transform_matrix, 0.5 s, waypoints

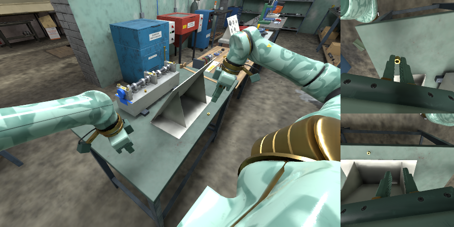R 336 -518 218, 19 9 -98, -41 91 0, 27. L 436 -155 133, -4 -20 -98, 98 -20 0, 12. Base. Head -45 42. Camera 139 -60 544, 52 -53 -67, -71 -71 0
right matrix: -0.893 -0.409 0.187 0.336 -0.399 0.913 0.087 -0.518 -0.206 0.003 -0.979 0.218; gripper: 0.027
left matrix: 0.195 0.980 -0.039 0.436 0.959 -0.198 -0.203 -0.155 -0.207 0.002 -0.978 0.133; gripper: 0.012
base: 0.000 0.000 0.000
head: -0.787 0.734

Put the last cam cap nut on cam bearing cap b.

right matrix: -0.907 -0.379 0.184 0.391 -0.372 0.925 0.074 -0.623 -0.198 -0.001 -0.980 0.073
left gripper: 0.000
head: -0.785 0.734
